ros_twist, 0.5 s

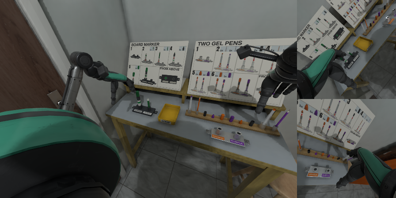R 596 32 227, 0 0 -100, 100 0 0, 96, tips 15 -12 123, 21 106 124, 4 106 125, -13 107 122, -28 104 102. L 332 477 209, 0 0 -100, -100 0 0, 96, tips 15 12 123, 21 -106 124, 4 -106 125, -13 -107 122, -28 -104 102. Base. Camera 129 64 493, 52 62 -58, 71 -70 -11

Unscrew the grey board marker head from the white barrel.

right_twist: {linear: {x: 0.001, y: 0.000, z: 0.000}, angular: {x: 0.00, y: 0.00, z: 0.00}}
right_gripper: {position: 0.096}
right_thumb: {thumb_x: 0.000, thumb_y: 0.000, thumb_z: 0.000}
right_index: {index_x: 0.000, index_y: 0.000, index_z: 0.000}
right_middle: {middle_x: 0.000, middle_y: 0.000, middle_z: 0.000}
right_ring: {ring_x: 0.000, ring_y: 0.000, ring_z: 0.000}
right_little: {little_x: 0.000, little_y: 0.000, little_z: 0.000}
left_twist: {linear: {x: 0.000, y: 0.000, z: 0.000}, angular: {x: 0.00, y: 0.00, z: 0.00}}
left_gripper: {position: 0.096}
left_thumb: {thumb_x: 0.000, thumb_y: 0.000, thumb_z: 0.000}
left_index: {index_x: 0.000, index_y: 0.000, index_z: 0.000}
left_middle: {middle_x: 0.000, middle_y: 0.000, middle_z: 0.000}
left_ring: {ring_x: 0.000, ring_y: 0.000, ring_z: 0.000}
left_little: {little_x: 0.000, little_y: 0.000, little_z: 0.000}
cmd_vel: {linear: {x: 0.080, y: -0.020}, angular: {z: 0.000}}
